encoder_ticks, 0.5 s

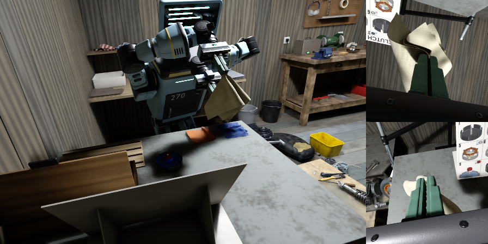R joints 151 22 -89 90 -115 88 74, 635 -97 396, 82 -10 -57, -12 -99 0, 3. L joints 147 3 -99 98 -130 79 -84, 584 -90 287, 90 -12 -42, 14 99 0, 2. Torso joints 360. Base. Camera 1261 -553 558, -83 38 -42, 44 89 -7
3771,2299,1036,3074,742,3047,2886,3,3723,2084,921,3164,565,2947,1097,2,360,0,0,2048

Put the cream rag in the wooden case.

3805,2301,1050,3048,738,3062,2854,0,3747,2070,940,3125,569,2931,1063,0,360,0,0,2048
